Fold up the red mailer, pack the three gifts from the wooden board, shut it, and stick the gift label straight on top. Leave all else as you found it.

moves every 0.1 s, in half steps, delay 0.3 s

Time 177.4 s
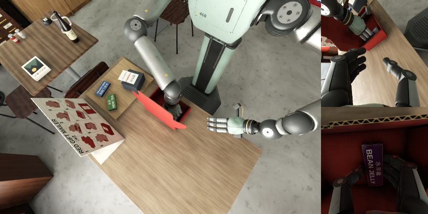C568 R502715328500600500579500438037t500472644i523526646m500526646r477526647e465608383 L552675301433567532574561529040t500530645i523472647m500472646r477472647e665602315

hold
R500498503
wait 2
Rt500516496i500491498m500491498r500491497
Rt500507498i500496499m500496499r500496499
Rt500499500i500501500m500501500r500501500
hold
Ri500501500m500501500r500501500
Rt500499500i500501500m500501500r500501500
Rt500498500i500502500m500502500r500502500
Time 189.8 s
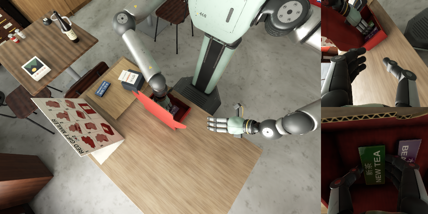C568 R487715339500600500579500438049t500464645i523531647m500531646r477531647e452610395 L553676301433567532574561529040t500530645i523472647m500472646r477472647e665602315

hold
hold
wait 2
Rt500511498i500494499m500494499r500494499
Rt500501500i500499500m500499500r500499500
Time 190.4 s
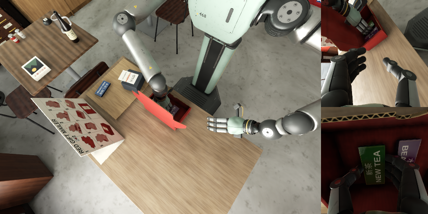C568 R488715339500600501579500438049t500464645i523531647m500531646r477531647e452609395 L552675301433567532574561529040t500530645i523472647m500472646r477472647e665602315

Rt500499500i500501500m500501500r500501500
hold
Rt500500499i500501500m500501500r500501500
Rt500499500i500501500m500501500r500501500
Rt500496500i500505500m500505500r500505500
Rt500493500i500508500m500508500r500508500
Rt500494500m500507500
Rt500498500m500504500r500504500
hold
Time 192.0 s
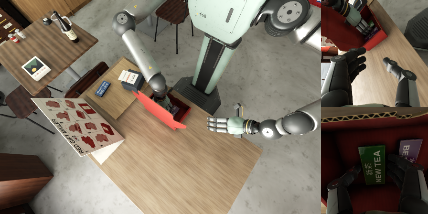C568 R487715339500600500579500438065t500457645i523540647m500540647r477540647e452609395 L552675301433567532574561529040t500530645i523472647m500472646r477472647e665602315

R501424504e496438498
R501434504e499430496
R500454503e504446496
R500480503e503478497
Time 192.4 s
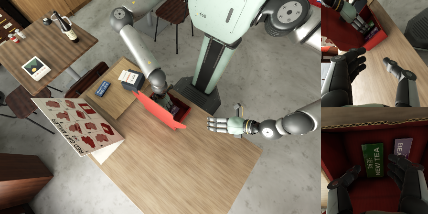C568 R487705339500600500579500438065t500457645i523540647m500540647r477540647e450604396 L552675301433567532574561529040t500530645i523472647m500472646r477472647e665602315

R500494503500500500500
hold
hold
hold
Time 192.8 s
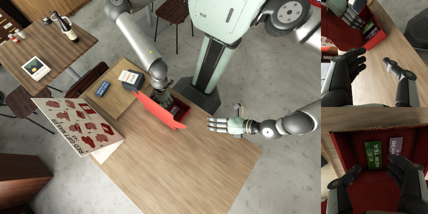C568 R488695339500600500579500438065t500457645i523540647m500540647r477540647e450593396 L553676301433567532574561529040t500530645i523472647m500472646r477472647e665602315

R482488519499500499500t500499500i500502500m500502500r500502500
R460476536496500498500t500496500i500505500m500505500r500505500
R441472557489500497500t500493500i500508500m500508500r500508500
R427476574486500494500
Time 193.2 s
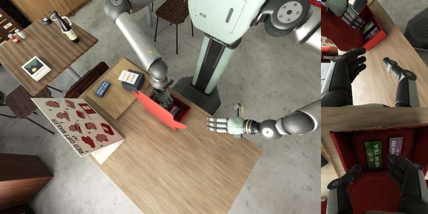C568 R487695340500600500579500438065t500457645i523541647m500540647r477540647e450593396 L552675301433567532574561529040t500530645i523472647m500472646r477472647e665602315

R418482582482500492500e432494637
R417486581479500492500e443498652
R417488567479498495500
R413490547479496500500
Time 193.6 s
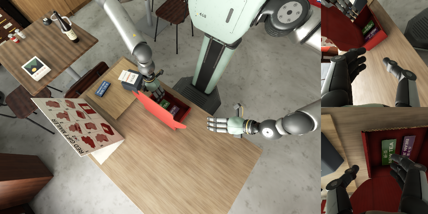C568 R473690353503600491578492438078t500452645i523548647m500547647r477547647e438591414 L552675301432567532574561529040t500530645i523472647m500472646r477472647e665602315

R404490519483494508500
R400492496485492513500
R396492492489492515500
R391496502492492515500e500494530
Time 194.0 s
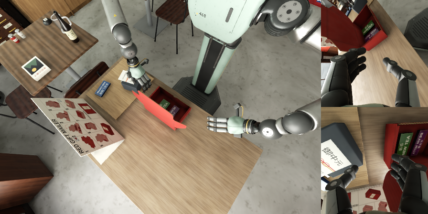C568 R453687365505597476580481442080t500451645i523548647m500548647r477548647e428591447 L552675301433567531574561529040t500530645i523472647m500472646r477472647e665602315

R390496513496492514500
R388498523501494513500
R388500528501494513500
R390500527504492513500
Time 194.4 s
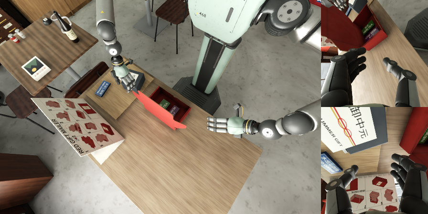C568 R429686365497595469585486449080t500451645i523548647m500548647r477548647e428591456 L552675301433567532574561529040t500530645i523472647m500472646r477472647e665602315

R392504527507494510500
R397508526508496506500e500494476
R417514524511496503500
R440512517511498501500
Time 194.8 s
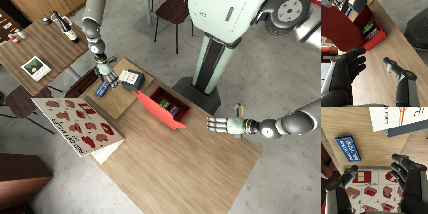C568 R404686370491595471589495454080t500451645i523548647m500548647r477548647e428592460 L552675301433567531574561529040t500530645i523472647m500472646r477472647e665602315

R468508513
hold
R501498501501500501500
hold
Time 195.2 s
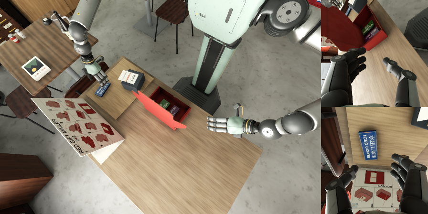C568 R387690375491597477590499456080t500451645i523548647m500548647r477548647e428591453 L552675301433567531574561529040t500530645i523472647m500472646r477472647e665602315

hold
R501498501
hold
R500512503506500497500t500498500i500501500m500502500r500501500
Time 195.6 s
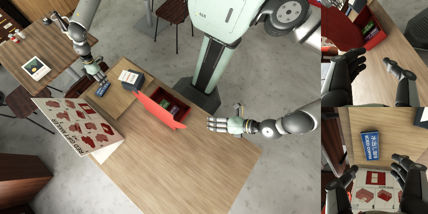C568 R387690375490597478590499456080t500451645i523548647m500548647r477548647e428591452 L552675301433567531574561529040t500530645i523472647m500472646r477472647e665602315

R496536504517500492500
R494560505525498488500m500501500
R493578507527498489500
R494576505522500491500
